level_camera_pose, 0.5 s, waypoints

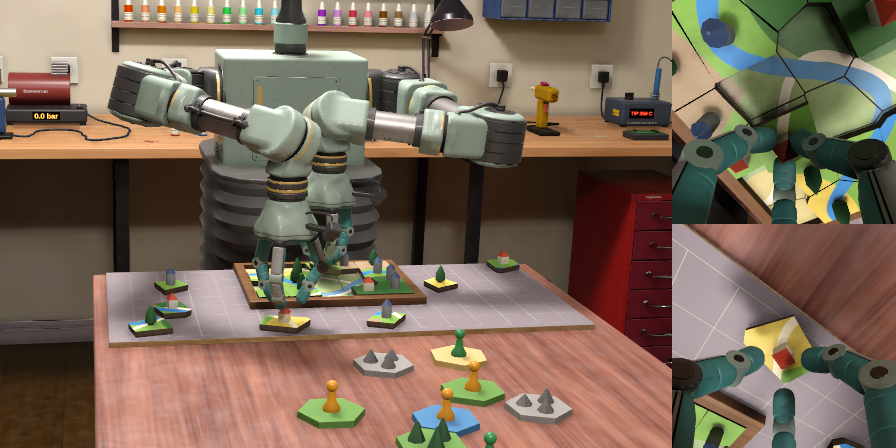R -60 491 1596, 0 100 0, -95 0 -32, 33, tips 0 -25 146, 20 12 146, -21 12 146. L -1 495 1843, 0 100 0, 20 0 -98, 13, tips 0 14 145, 13 -7 146, -13 -7 146. Base. Camera 1299, 1 23 97, 100 -3 0
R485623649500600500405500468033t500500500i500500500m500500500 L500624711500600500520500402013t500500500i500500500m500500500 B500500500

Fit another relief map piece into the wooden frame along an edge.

R485628649500600500405500468020t500507499i492496498m508496498 L499627711500600500520500402001t500491496i487506493m513506493
